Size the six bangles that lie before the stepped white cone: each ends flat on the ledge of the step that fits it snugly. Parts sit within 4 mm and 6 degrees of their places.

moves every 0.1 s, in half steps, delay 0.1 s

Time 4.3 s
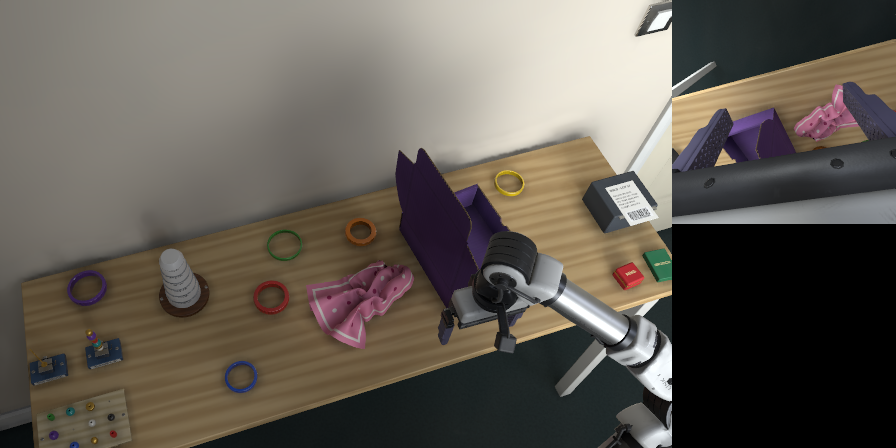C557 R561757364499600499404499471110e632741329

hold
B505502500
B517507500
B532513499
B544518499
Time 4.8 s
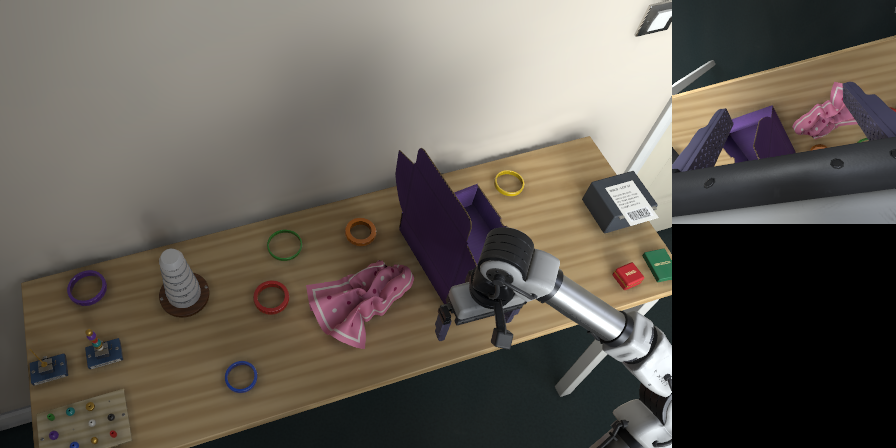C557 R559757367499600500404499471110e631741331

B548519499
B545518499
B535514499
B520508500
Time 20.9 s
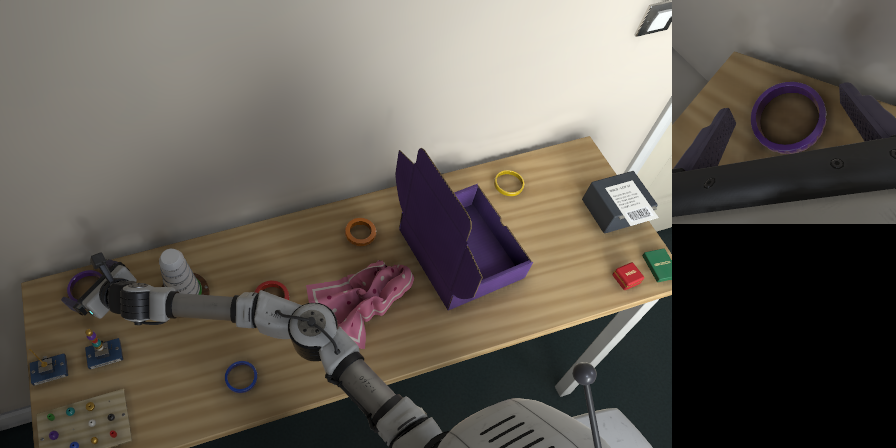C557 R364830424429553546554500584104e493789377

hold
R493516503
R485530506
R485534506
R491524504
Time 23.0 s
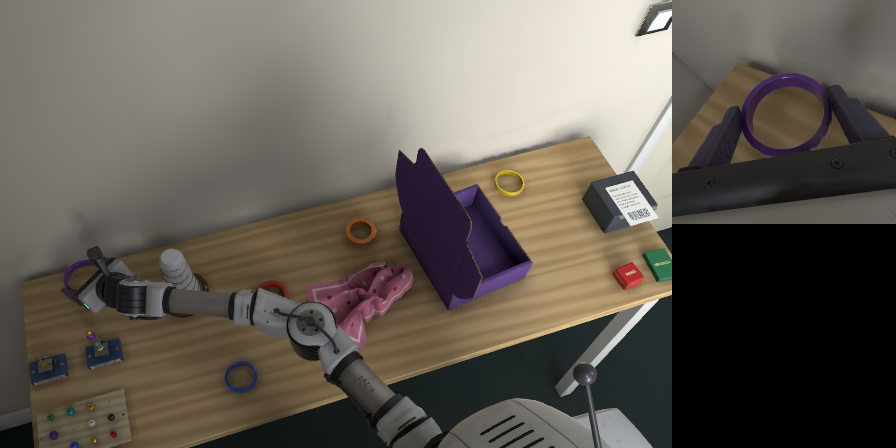C557 R364822425430553548556500583085e493785377

R556404499503530503500
R561412496503534503500
R562422494504538505500
R562432492504538505500
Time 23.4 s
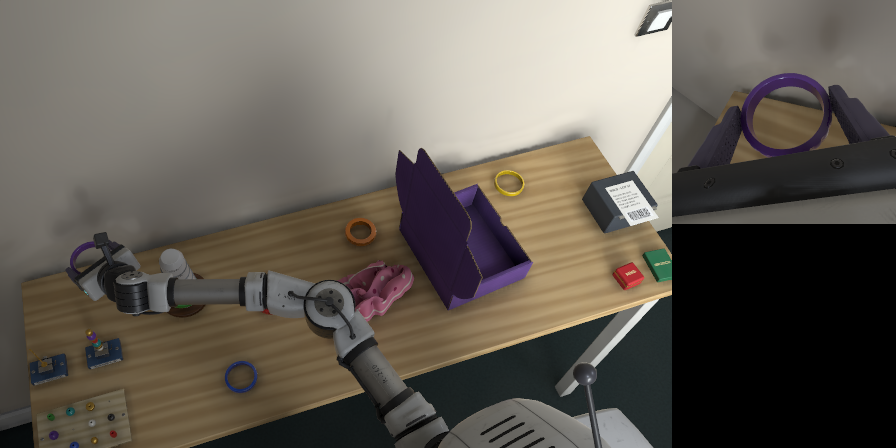C557 R376803424439550562571500570085e501771381

R561446490503538503500
R560456488503538503500
R561466490503540503500
R564474493505540502500
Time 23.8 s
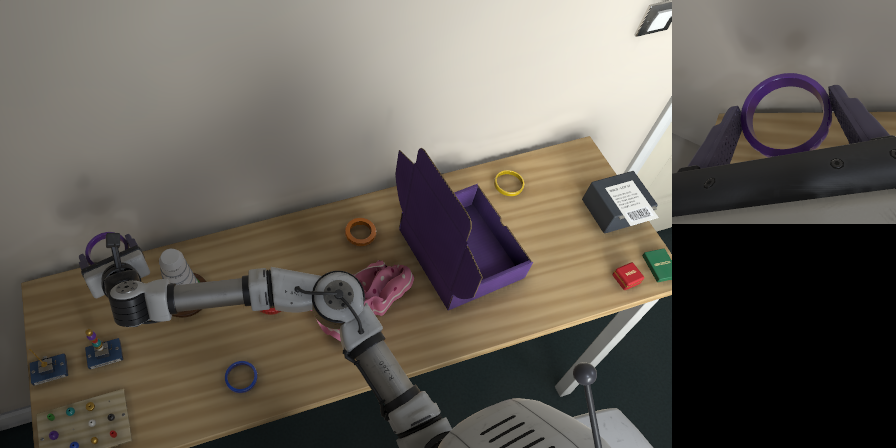C557 R388791423456547577587500549085e503763381

R567484500504540500500
R570494508504538500500
R579506508503534501500
R589516506503528501500
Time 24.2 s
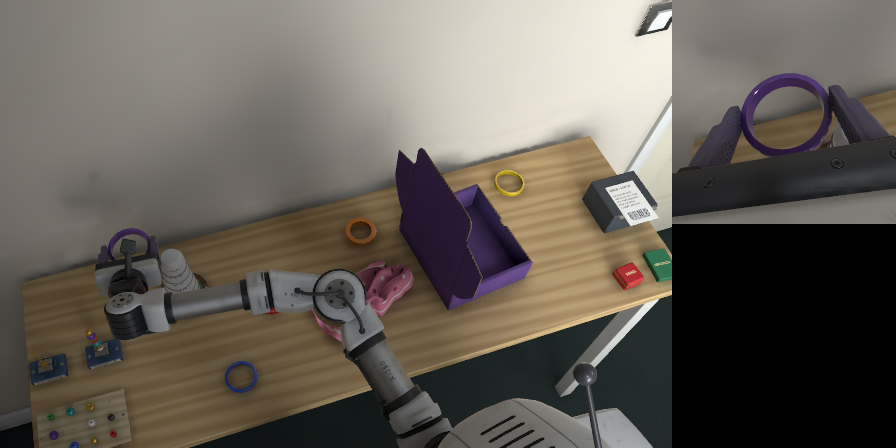C557 R402787422478544587597500524085e504760380

R579520502503518501500
R558520500
R530514499
R511506500
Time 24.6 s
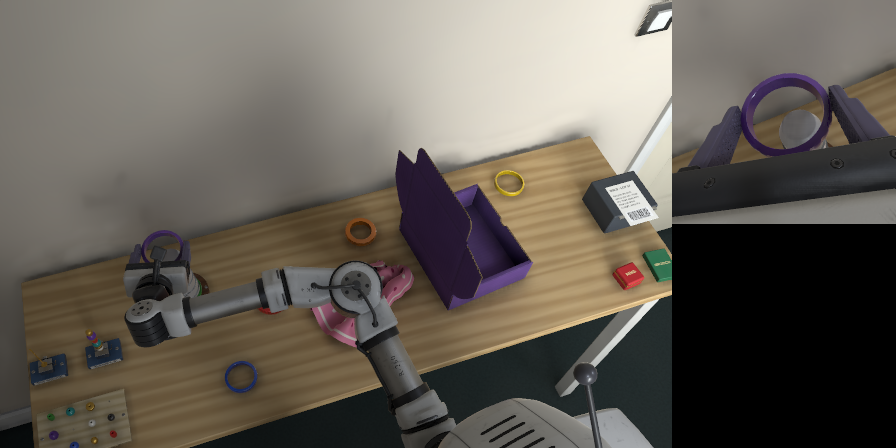C557 R417790423489542590599501511085e512759384

R500502500
hold
hold
hold
R500522500
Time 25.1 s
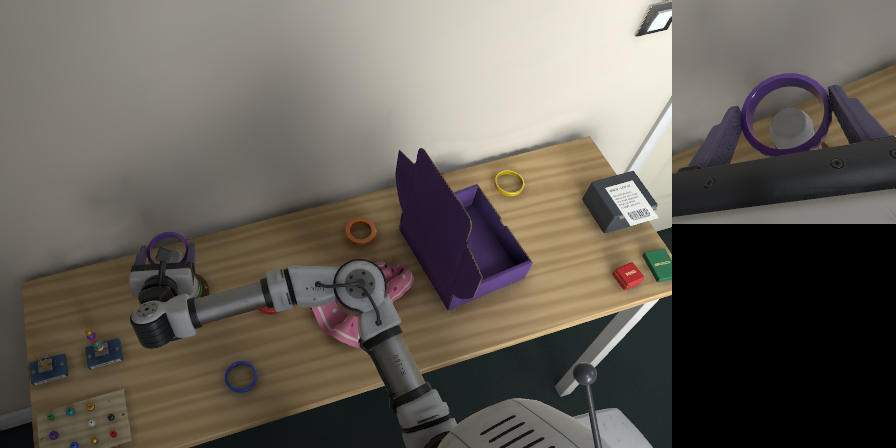C557 R419791423490542590599500511085e513759385

R498546501
R499568503e493526505
R499576503
R498580501
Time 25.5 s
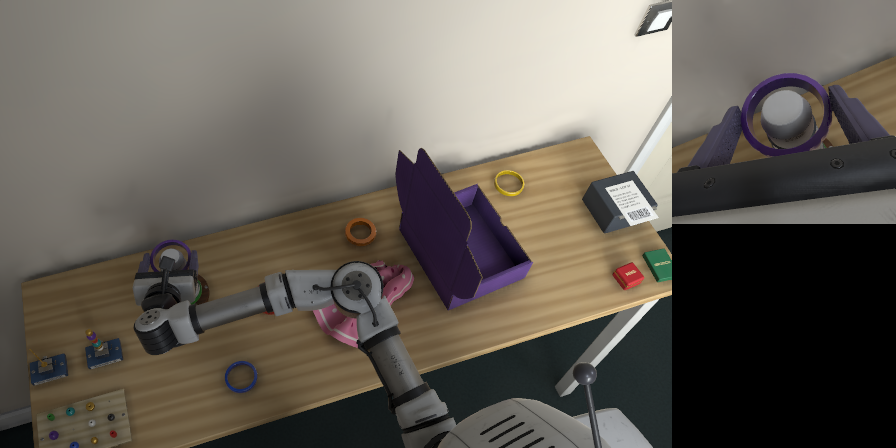C557 R419801423490542590599500511085e512763386

R498580501
R499568503
R499552503
R499538498
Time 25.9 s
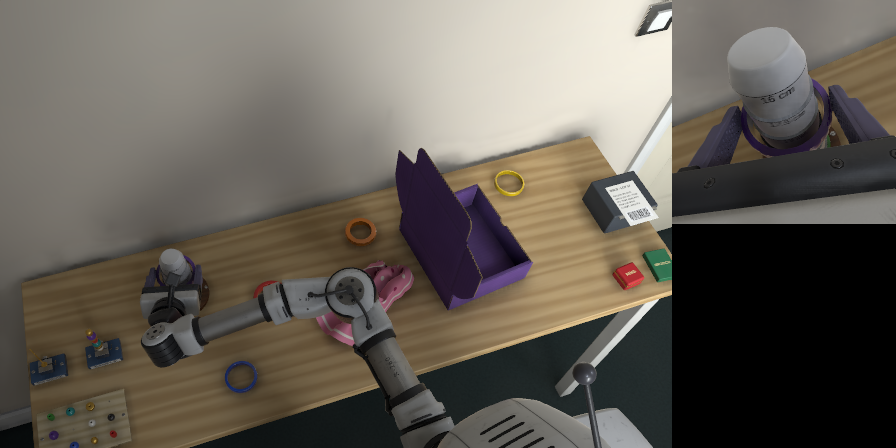C557 R418816423490542590599500511085e510770387

R500528496
R501520497
R500514500
R500508504
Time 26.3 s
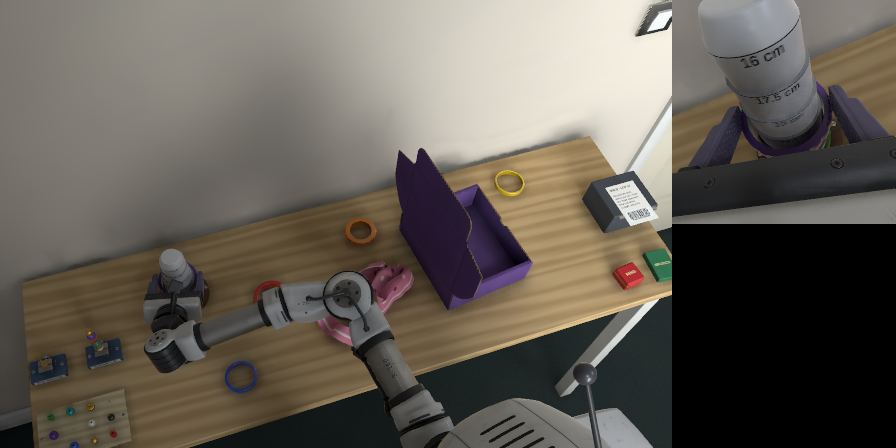C557 R418822423490542590599500511085e509774387

R499504507499500498500
R499508507490500498500
R500514504482500499500
R501520502482500499500
